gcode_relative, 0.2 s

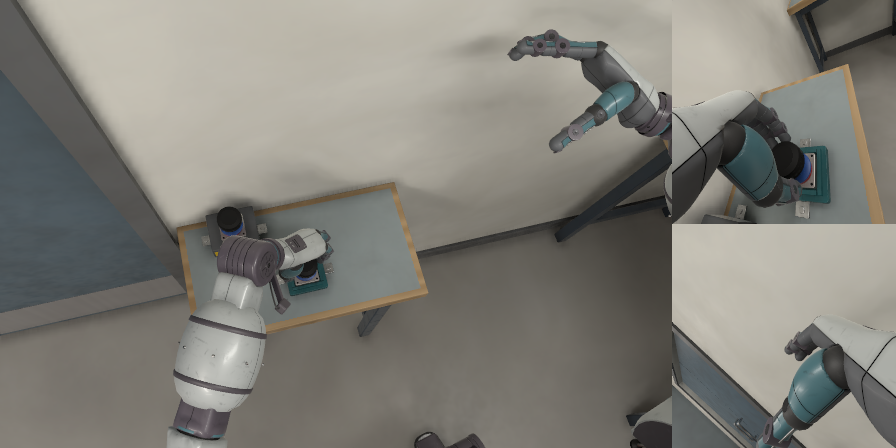R 569 -240 610, 16 99 -5, 96 -15 23, 119, tips 21 -14 152, 30 130 154, 6 130 155. L 636 102 81, 0 1 -100, -20 98 1, 56, tips 22 -20 153, 34 -96 155, 9 -96 154. Camera 341 266 1284, 27 -21 -94, -48 -88 6

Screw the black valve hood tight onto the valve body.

T1 G91 G1 X0.0 Y0.1 Z0.0
T2 G91 G1 X-0.9 Y-0.2 Z-0.1 A0.1 B0.0 C18.8 S55.9
T2 M100 (thumb) -1.1 -0.5 0.0
